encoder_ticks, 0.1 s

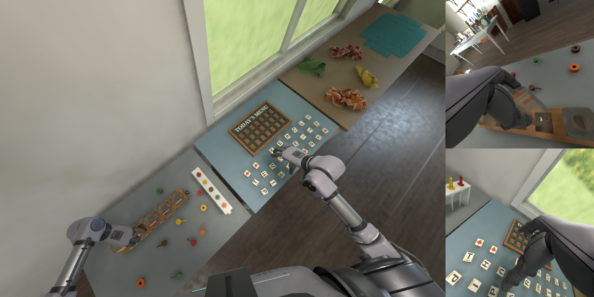R joints -27 41 131 35 -58 1, 350 -330 1092, 0 0 -100, 91 42 0, 96, tips 15 -12 123, 26 105 124, 5 106 125, -16 106 122, -40 102 103. L joints -27 48 101 73 -89 -118, 174 454 955, -2 10 -99, 54 84 8, 48, tips 16 -13 124, 23 -76 125, 5 -76 125, -12 -43 56, -28 -41 50. Torso joints 702. Base. Camera 215 -11 1789, 35 -7 -93, -20 -98 0
1736,2520,3541,2450,1384,2062,96,15,-12,123,26,105,124,5,106,125,-16,106,122,-40,102,103,1742,2596,3196,2876,1039,707,48,16,-13,124,23,-76,125,5,-76,125,-12,-43,56,-28,-41,50,702,0,0,2048

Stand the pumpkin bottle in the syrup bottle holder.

1736,2520,3541,2451,1384,2062,96,15,-12,123,26,105,124,5,106,125,-16,106,122,-40,102,103,1835,2486,3139,2677,878,490,34,18,-40,119,22,-63,123,5,-63,122,-12,-43,56,-28,-41,50,702,0,0,2048
